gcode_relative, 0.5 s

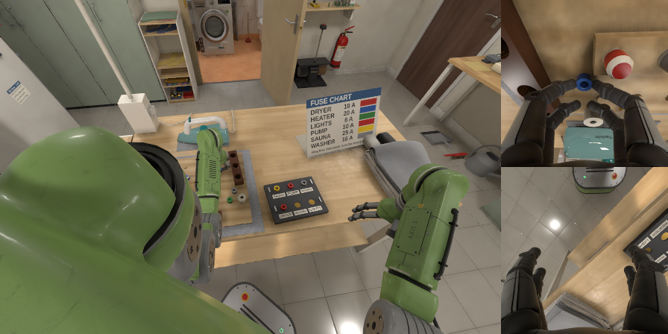R 511 -137 158, 0 0 -100, 0 100 0, 126, tips 18 -74 147, 18 74 147, -18 74 147, -18 -74 147. L 456 509 31, 22 19 -96, -67 74 -1, 20, tips 18 17 146, 18 -19 146, -18 -13 145, -18 13 145. Base. Head 37 53. Camera 93 46 768, 48 37 -80, 60 -80 0

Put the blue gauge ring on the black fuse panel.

T2 G91 G1 X5.2 Y-29.3 Z39.5 A0.0 B0.0 C0.0 S4.3
T2 M100 (thumb) 0.0 -4.4 -1.3
T2 M100 (index) 0.0 4.1 -2.1
T2 M100 (middle) 0.0 4.6 -1.4
T2 M100 (ring) 0.0 -4.6 -1.4
